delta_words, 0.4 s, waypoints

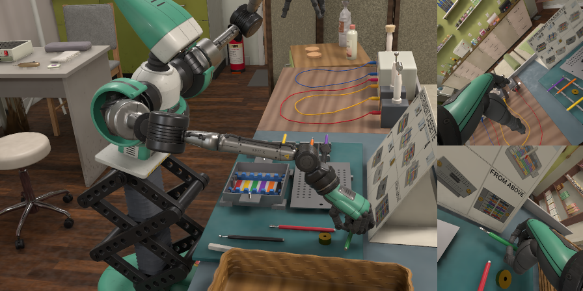R 255 731 1009, 0 100 0, 92 0 -39, 0, tips 18 35 106, 19 55 108, 7 45 64, -10 42 58, -22 41 52. L 238 356 1681, 0 100 0, -93 0 38, 96, tips 15 12 123, 21 -106 124, 4 -106 125, -13 -107 122, -28 -104 102. Base. Camera 765, -3 43 90, 100 8 0

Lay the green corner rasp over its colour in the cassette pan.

R left 8 up 32 away 10 tipaway 0t500503498i501497499m500500500r500500500l501499500 L right 0 B500500500
